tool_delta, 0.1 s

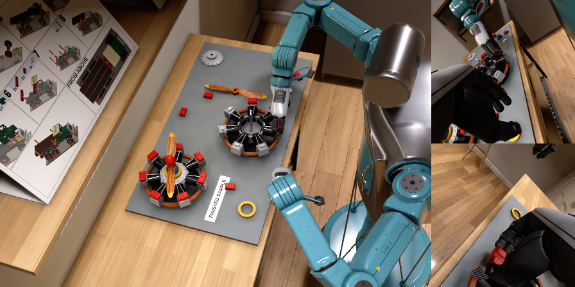R 116 1309 1022, 0 100 0, -28 -1 -96, 27, tips 16 27 124, 21 68 125, 5 68 125. L 97 1213 702, 0 100 0, 4 0 -100, 28, tips 15 -25 125, 22 -68 126, 4 -68 126. Base. Camera 1427, -6 81 59, 100 7 0

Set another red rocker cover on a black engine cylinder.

R499499507499499499485t501520494i499488497m500492497 L500500500500500500501t500500500i500500500m500500500 B500500500
